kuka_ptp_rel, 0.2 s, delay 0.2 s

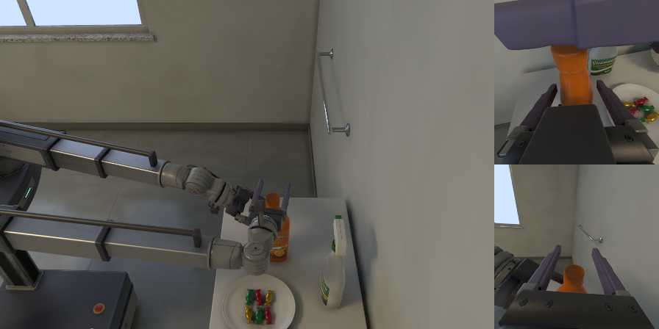R joints 6 226 226 89 -87 90, 939 -31 282, 17 99 -1, 99 -17 0, 62. L joints -15 146 163 -13 -32 15, 936 -47 162, 85 -12 -52, -14 -99 0, 80. Torso joints 597. Camera 935 -823 1065, -6 75 -66, 100 5 -3

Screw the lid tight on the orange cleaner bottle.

R: PTP_REL {A1 0.02, A2 0.0, A3 0.0, A4 -0.09, A5 -0.02, A6 0.00}
L: PTP_REL {A1 -0.02, A2 -0.1, A3 0.0, A4 0.01, A5 -0.06, A6 0.02}
SET_torso({t1 -16.7})
